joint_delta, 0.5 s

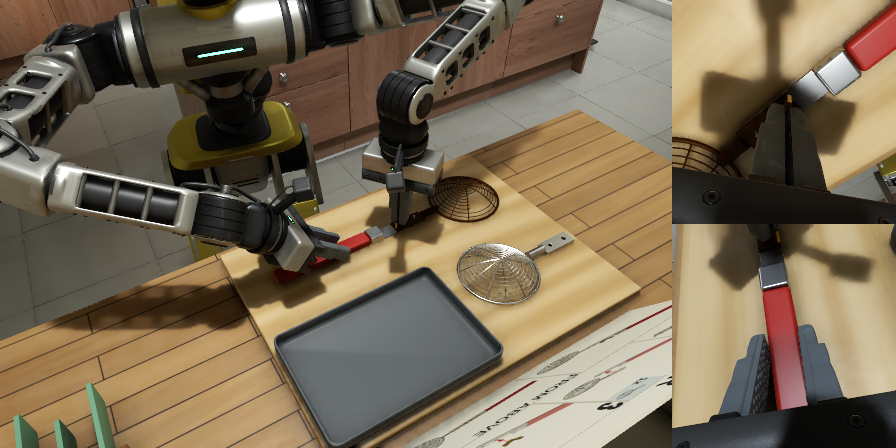R joints 94 21 -108 94 -44 35 -58, 407 99 893, -16 75 -64, 98 21 1, 23. L joints 121 51 -124 119 -78 74 18, 382 214 901, 0 0 -100, -67 -74 0, 2. Torso joints 340. Base. Camera 952 -34 1468, -71 18 -69, 29 96 -5

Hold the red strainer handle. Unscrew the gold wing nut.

R498499498499499497500477 L504500496504501499683538 B500500500
